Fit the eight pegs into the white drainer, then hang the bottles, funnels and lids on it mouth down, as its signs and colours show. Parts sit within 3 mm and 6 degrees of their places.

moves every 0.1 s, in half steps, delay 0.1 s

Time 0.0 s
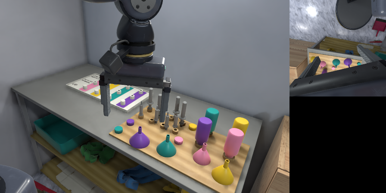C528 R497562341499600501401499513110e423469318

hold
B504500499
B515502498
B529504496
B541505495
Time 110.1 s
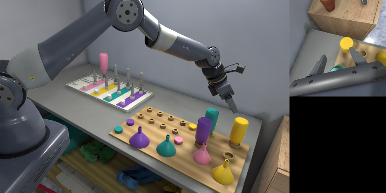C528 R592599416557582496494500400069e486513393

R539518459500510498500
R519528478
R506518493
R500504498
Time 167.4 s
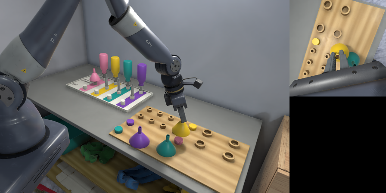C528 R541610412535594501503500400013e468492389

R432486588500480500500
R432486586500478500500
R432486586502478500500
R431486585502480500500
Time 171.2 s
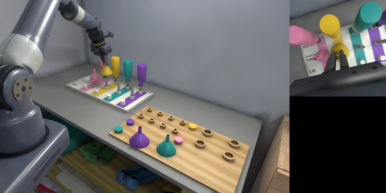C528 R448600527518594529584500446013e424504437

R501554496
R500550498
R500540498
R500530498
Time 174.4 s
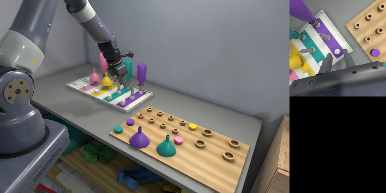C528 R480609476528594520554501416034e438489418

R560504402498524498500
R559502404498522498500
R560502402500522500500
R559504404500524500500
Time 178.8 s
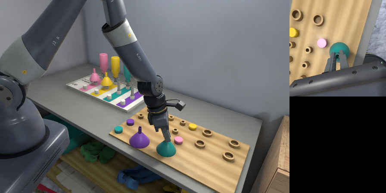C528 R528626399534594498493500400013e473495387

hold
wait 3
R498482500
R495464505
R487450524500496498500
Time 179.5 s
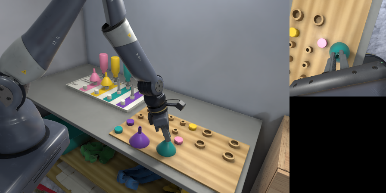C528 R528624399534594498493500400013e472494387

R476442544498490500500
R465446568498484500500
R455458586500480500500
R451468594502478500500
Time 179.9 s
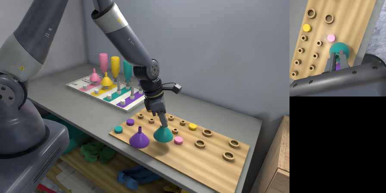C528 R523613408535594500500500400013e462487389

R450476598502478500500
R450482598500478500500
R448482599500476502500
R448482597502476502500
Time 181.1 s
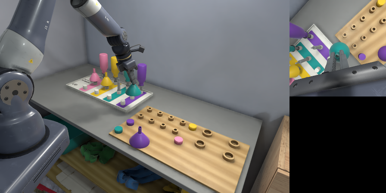C528 R490600473530594517550500414013e440486411

R451484596502476502500
R448482599502476502500
R449482595500478500500
R452486588500480500500
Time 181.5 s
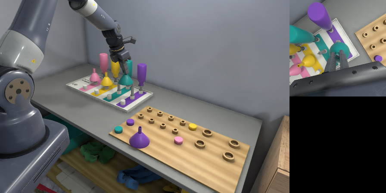C528 R477596497525594522566500425013e435492422

R456494579502480500500
R470508555502486500500
R483518529502492500500
R496514511
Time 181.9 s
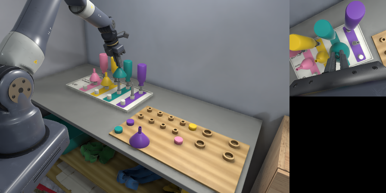C528 R469595512522594525575500433013e433497428

R500504502
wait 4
R501498496
hold
R501498496
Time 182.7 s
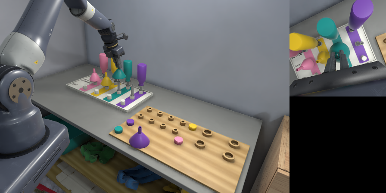C528 R468597513522594526576501434013e433498430

hold
hold
R499516496
R497536495
R497552497
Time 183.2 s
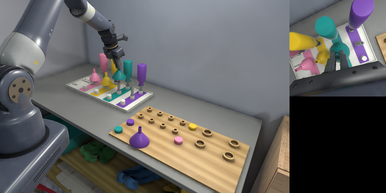C528 R468600513522594526575501434013e433498430

R498554498
R500550498
R500542498
R499532496
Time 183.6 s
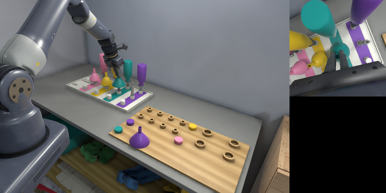C528 R468613513522594526575501434013e435505435

R498520498
R500510498
hold
hold
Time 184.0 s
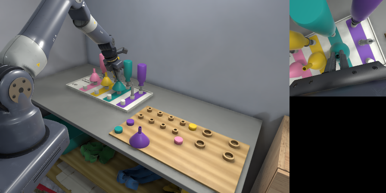C528 R468616513522594526575501434013e435506436

hold
R500498498500500500521
hold
hold
hold
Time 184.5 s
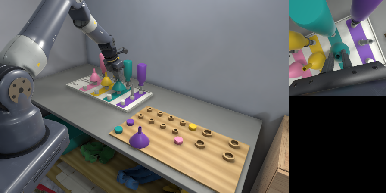C528 R468616513522594526575501434028e435506436

hold
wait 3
R498474498
R499454496
R503454484500504500500
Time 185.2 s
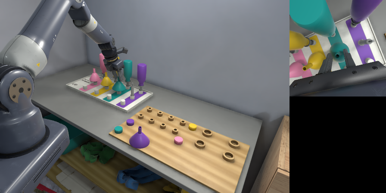C528 R468614513522594526575501434034e435505435

R511470468500508500500
R521488439498514500500
R529498414498522502500
R532502400500526502500
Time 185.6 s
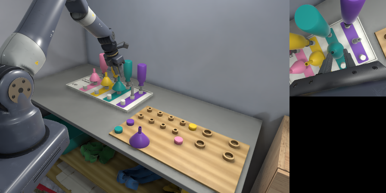C528 R470607505524594524571500430034e435499430

R532504397500526502500
R532506397498526502500
R532506397498526502500
R535504395498526502500
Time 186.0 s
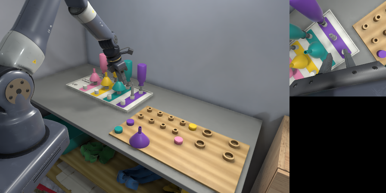C528 R478608484526595519556501417034e438491421

R533504395498526502500
R532506397498526502500
R533506395498528502500
R532504398499526504500
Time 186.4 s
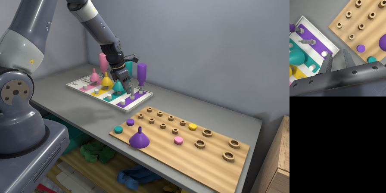C528 R485610461528595512539500408034e441486412

R532504398499526504500
R532506397498526502500
R532506397498526502500
R530504398500526502500
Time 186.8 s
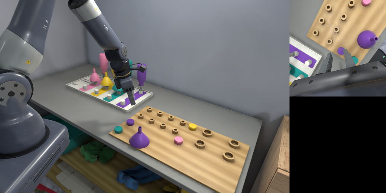C528 R492611438528596506519500402034e446483402

R532504398500526502500
R528504406498524502500
R523508421498520502500
R515518450500514500500
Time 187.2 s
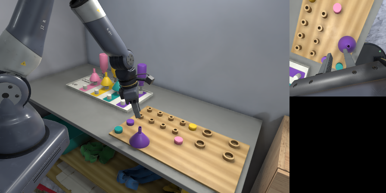C528 R499612417526596500500500400034e451482393

R507528475
R502520490
hold
hold
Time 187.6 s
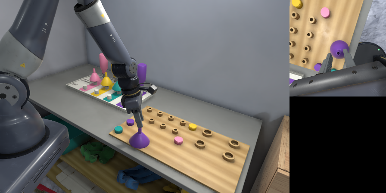C528 R501617410526596499494500400034e455484392

hold
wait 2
R500500502
hold
R500500502
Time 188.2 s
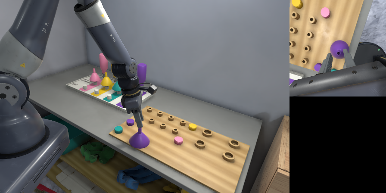C528 R501617410526596499494500400034e455484392

R500500500500502500500
hold
R500502500
R500520498
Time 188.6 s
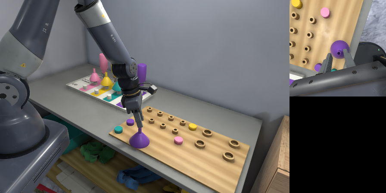C528 R501617410526596498493500400034e456484392

R500538498
R500540498
R498532500
R498518500
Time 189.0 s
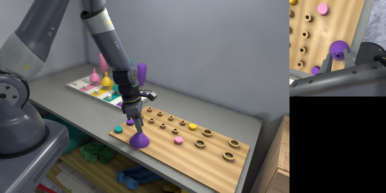C528 R501624410526596498493500400034e460488395

hold
hold
R498500500500500500478
hold
hold
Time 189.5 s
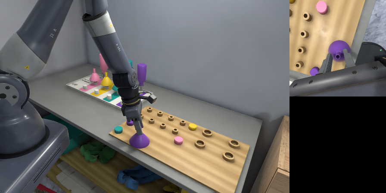C528 R501626410526596498493500400031e462490396

hold
hold
R500498498500500500497
hold
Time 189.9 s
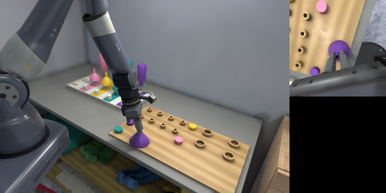C528 R501626410526596498493500400014e462490396

hold
hold
R499484504500498500500
R497470514500496500500
R494464538500490500500
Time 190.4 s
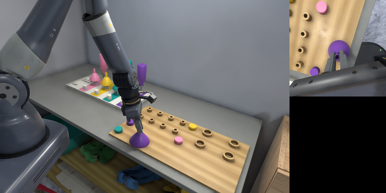C528 R501625410526596498494500400014e461489396

R492464564500484500500
R489464588500480500500
R487466599500476500500
R484468601500474500500
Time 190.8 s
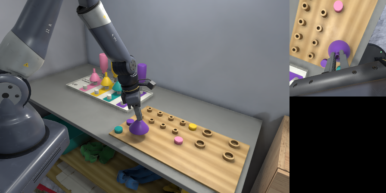C528 R500617423526596501505500400014e454485399

R486468601500474500500
R486468601500476500500
R486468603502476500500
R486466601502474500500
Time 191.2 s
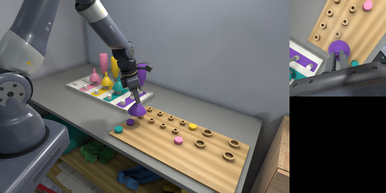C528 R497610446526596505524499403014e448485405

R486466601500474500500
R486466605500474500500
R486468603502474500500
R486466603502474500500
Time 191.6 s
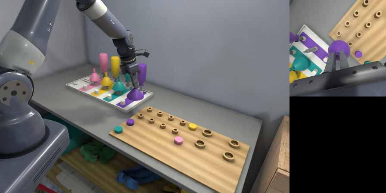C528 R493603468524597510542499409014e444488412

R485468599500476500500
R486472593502478500500
R489482578502480500500
R493500554500486500500
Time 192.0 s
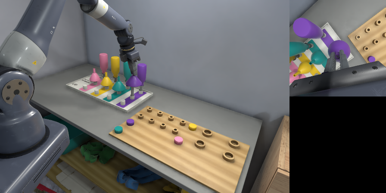C528 R490596491521597515558500419014e443493420

R496516530500492500500
R497514512
R500504502
R500498498502500498500
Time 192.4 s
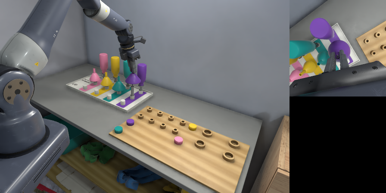C528 R489598499520597516564500423014e443498425

hold
hold
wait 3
R499496496
hold
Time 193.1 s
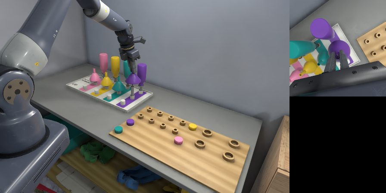C528 R489598499520596517564500423014e443498425

R501498496
hold
hold
R496508499
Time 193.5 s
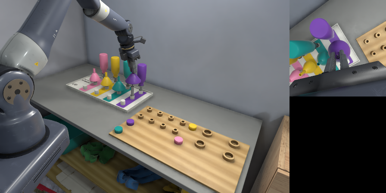C528 R489598499520596517564500423014e443497425

R494520499500500502500
R494538499
R498552498
R498560498
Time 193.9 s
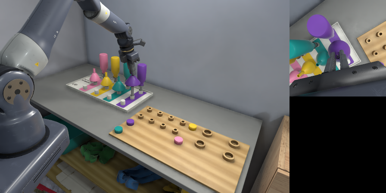C528 R488602499520597517564500423014e444499426

R500554498
R500542498
R500528498
R498512498
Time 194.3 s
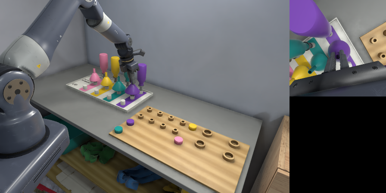C528 R488614499520597517564500423014e446505430

hold
hold
R500498498
R500498498500500500520
hold
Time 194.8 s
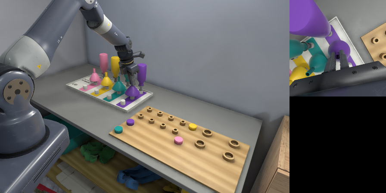C528 R488616499520597517564500423014e446506431

hold
hold
hold
hold
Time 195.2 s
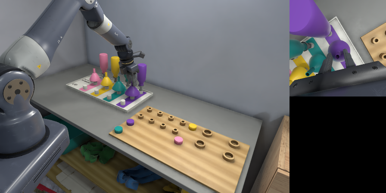C528 R488616499520597517564500423034e446506431

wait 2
R500470498
R501444496
R507442485500502500500
R517456469500506500500
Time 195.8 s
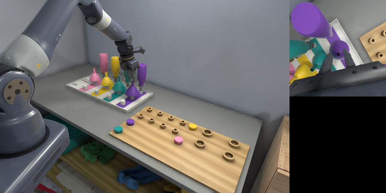C528 R489608498520597517564500423034e445503429

R533484444500514500500
R547506422500518500516
R554520409500520500500
R556522404500522500500
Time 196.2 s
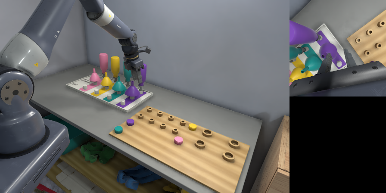C528 R497606485521597515556500417042e448497422

R556522402500522500500
R558522402500522500500
R558522402500524498500
R557520404498522498500
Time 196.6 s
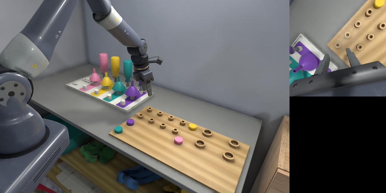C528 R511612461524597511538501408050e457495413

R558522402498522500500
R558524402500524500500
R558522402500524500500
R556522402498522500500
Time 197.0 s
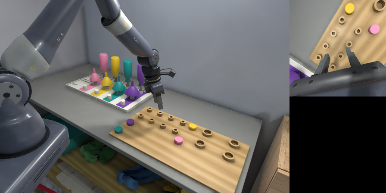C528 R523617443525597507524501403050e463496407

R556522402498522500500
R556522402500522500500
R555522407500520500500
R549524416498520500500
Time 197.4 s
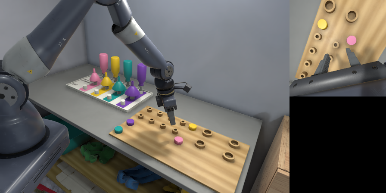C528 R535622422525597502508500400050e472499398

R535528440498514498500
R517532467500508498500
R504520489
R500506498
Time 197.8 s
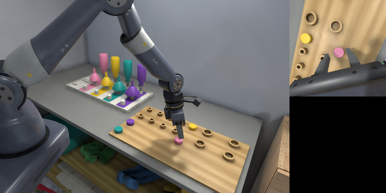C528 R542629411526597500498500400050e479504392

hold
hold
R498498500
hold
R498498502
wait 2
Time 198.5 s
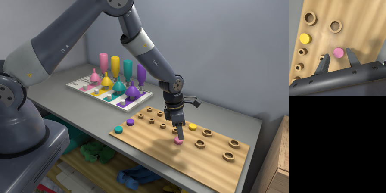C528 R542629411526597500499500400050e480504392

hold
R498520500
R498540500
R498544500
R498532500
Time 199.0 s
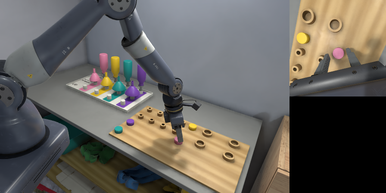C528 R542633411526597500499500400050e481507393

R498518500
hold
hold
R498498500500500500484
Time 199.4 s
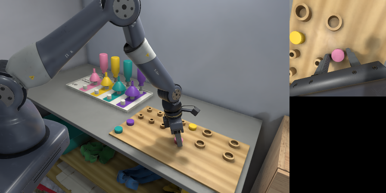C528 R542638411526597500498500400050e483511394

hold
hold
hold
hold
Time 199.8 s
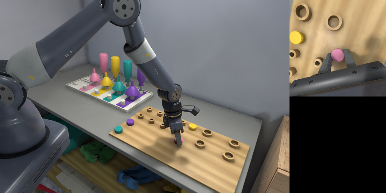C528 R542638411526597500499500400035e483510394

hold
R498482502
R492466507500498500500
R473458523500492500500
R452458541500488500500
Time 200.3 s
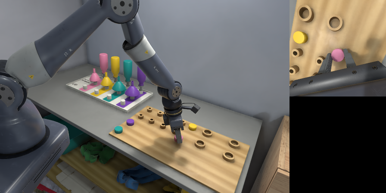C528 R541634412526597500499500400035e482508394

R434468559500482500500
R424482569500478500500
R416490576500476500500
R414494576500476500500
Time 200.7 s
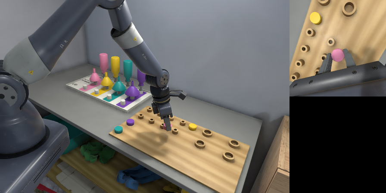C528 R525627426526596504514500401035e470499402

R417496574500478500500
R415496574500478502500
R417496572502478502500
R416496576502476500500
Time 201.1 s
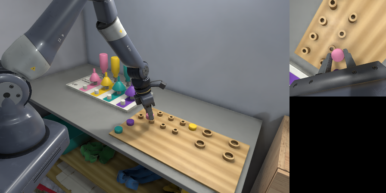C528 R509627440525597507529499404035e463497409

R419496573500476500500
R414496576500476500500
R417496574502478502500
R417494574502476502500
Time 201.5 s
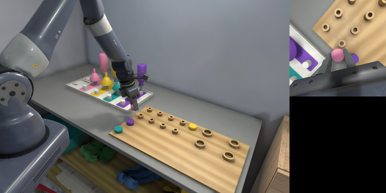C528 R489626459523597512547499412035e449496419

R419494573500478500500
R417496574500478500500
R417496572502476500500
R417496572502476500500
